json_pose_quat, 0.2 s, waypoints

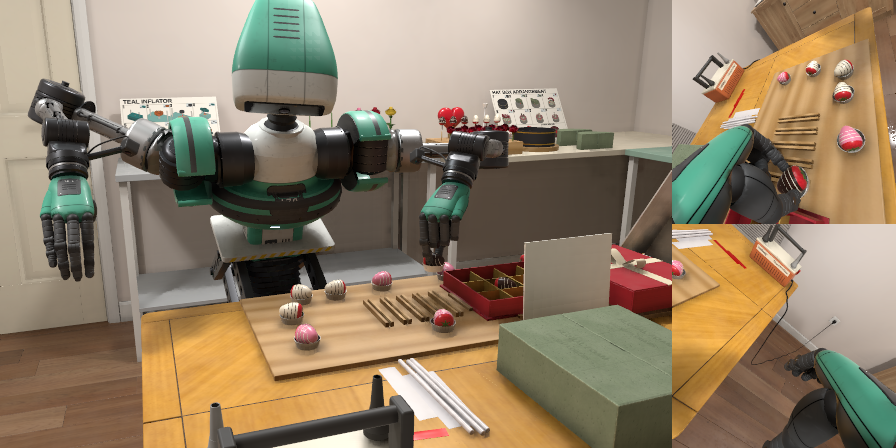R 427 -415 134, 0 0 -100, 100 0 0, 96, tips 15 -12 123, 21 106 124, 4 106 125, -13 107 122, -28 104 102. L 483 194 89, 0 -1 -100, -58 81 -1, 13, tips 15 -27 124, 15 -66 125, 7 -44 65, -10 -42 57, -22 -41 52. Base. Camera 1442 -349 435, -91 33 -25, 34 94 -1
{"right": {"position": [0.427, -0.415, 0.134], "rotation": [0.001, -0.708, -0.706, 0.000], "gripper": 0.096, "thumb": [0.015, -0.012, 0.123], "index": [0.021, 0.106, 0.124], "middle": [0.004, 0.106, 0.125], "ring": [-0.013, 0.107, 0.122], "little": [-0.028, 0.104, 0.102]}, "left": {"position": [0.483, 0.194, 0.089], "rotation": [0.002, 0.305, -0.952, 0.003], "gripper": 0.013, "thumb": [0.015, -0.027, 0.124], "index": [0.015, -0.066, 0.125], "middle": [0.007, -0.044, 0.065], "ring": [-0.010, -0.042, 0.057], "little": [-0.022, -0.041, 0.052]}, "base": [0.000, 0.000, 0.000]}

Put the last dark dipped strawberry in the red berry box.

{"left": {"position": [0.489, 0.244, 0.085], "rotation": [-0.001, 0.358, -0.934, -0.001], "gripper": 0.000, "thumb": [0.015, -0.034, 0.123], "index": [0.016, -0.059, 0.123], "ring": [-0.011, -0.042, 0.057]}}
